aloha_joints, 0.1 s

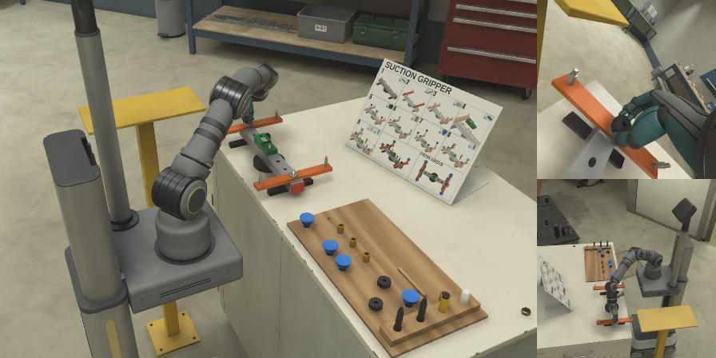R joints -30 48 21 65 16 45 -58, 426 450 982, 0 -1 -100, 0 100 -1, 24, tips 12 20 104, 20 57 105, 5 57 105. Torso joints 577. Base. Camera -215 -1050 1885, 35 74 -57, 90 -43 1
[-0.519, 0.838, 0.375, 1.141, 0.279, 0.784, -1.016, 0.30, 0.012, 0.020, 0.104, 0.020, 0.057, 0.105, 0.005, 0.057, 0.105, 0.577, 0.000, 0.000, 0.000]

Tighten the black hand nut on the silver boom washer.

[-0.845, 0.654, -0.006, 1.402, 0.189, 0.461, -0.283, 0.12, 0.014, 0.035, 0.100, 0.019, 0.050, 0.104, 0.005, 0.050, 0.103, 0.576, 0.000, 0.000, 0.000]
